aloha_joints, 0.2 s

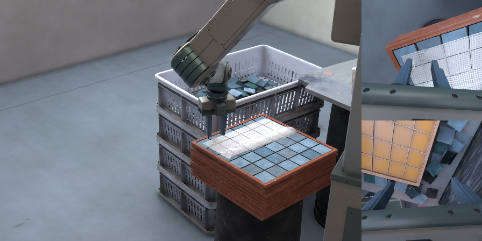R joints 40 19 45 15 -87 -14, 685 -464 176, 0 0 -100, 0 -100 0, 110. L joints -9 38 73 41 -67 32, 356 570 21, 0 0 -100, 69 -72 0, 36. Torso joints 827. Camera -1215 -130 947, 79 41 -46, 47 -88 0
[-0.161, 0.661, 1.265, 0.717, -1.175, 0.560, 0.32, 0.702, 0.337, 0.788, 0.255, -1.520, -0.236, 1.00, 0.827]

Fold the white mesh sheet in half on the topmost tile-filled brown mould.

[-0.183, 0.658, 1.286, 0.711, -1.161, 0.373, 0.32, 0.701, 0.337, 0.789, 0.255, -1.520, -0.236, 1.00, 0.827]
